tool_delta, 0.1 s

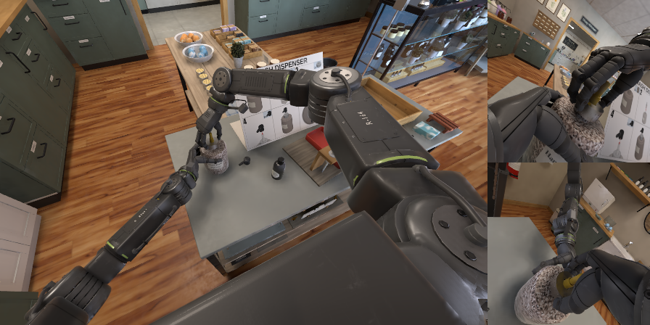R -109 478 434, 0 100 0, -75 0 -66, 43, tips 12 11 105, 20 66 105, 5 67 105, -9 36 47, -18 35 43. L -115 525 431, 77 26 58, 60 0 -80, 81, tips 13 13 101, 17 -89 103, 3 -90 104, -11 -88 103, -24 -87 87. Base. Head -25 54. Camera 1482, 0 81 58, 100 0 0

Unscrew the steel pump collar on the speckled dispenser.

R501500500500500556507t500497500i500504500m500502500r500499503l500499502 L500500500500500500495t501495501i500507502m500503500r500503501l500499500 B500500500
